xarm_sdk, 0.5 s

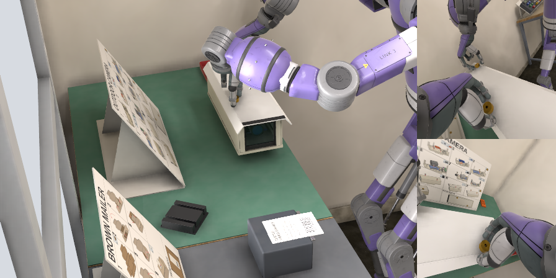R 434 -209 121, 0 0 -100, 81 -58 0, 38, tips 15 20 125, 24 73 125, 6 74 125, -10 40 66. L 526 -19 121, 1 1 -100, 38 92 1, 38, tips 15 -20 124, 24 -73 125, 6 -73 125, -10 -40 66. Base. Camera 908 1471 959, -17 -83 -53, -97 24 -6
right.set_servo_cartesian([434.4, -208.5, 120.7, 179.9, 0.1, 54.5])
right.set_gripper_position(338)
right.move_thumb(15.2, 20.2, 124.6)
right.move_index(23.5, 73.2, 124.9)
right.move_middle(6.0, 73.5, 125.5)
right.move_ring(-10.1, 40.3, 65.7)
left.set_servo_cartesian([526.0, -19.5, 120.7, 179.6, 0.2, 157.4])
left.set_gripper_position(337)
left.move_thumb(15.2, -20.3, 124.0)
left.move_index(24.2, -73.2, 125.4)
left.move_middle(6.2, -73.5, 125.4)
left.move_ring(-9.9, -40.2, 66.3)
base.move(0.0, 0.0, 0.0)

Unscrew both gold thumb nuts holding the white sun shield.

right.set_servo_cartesian([434.4, -208.3, 122.7, 180.0, 0.1, 55.7])
right.set_gripper_position(178)
right.move_thumb(15.3, 30.2, 124.7)
right.move_index(23.5, 64.0, 125.7)
right.move_middle(6.0, 64.2, 125.5)
right.move_ring(-10.1, 40.4, 65.6)
left.set_servo_cartesian([526.9, -18.6, 122.6, 180.2, -0.1, 158.9])
left.set_gripper_position(207)
left.move_thumb(15.3, -26.5, 124.0)
left.move_index(24.2, -63.9, 125.4)
left.move_middle(6.1, -64.1, 125.4)
left.move_ring(-9.9, -40.3, 66.6)
base.move(0.0, -0.2, 0.0)
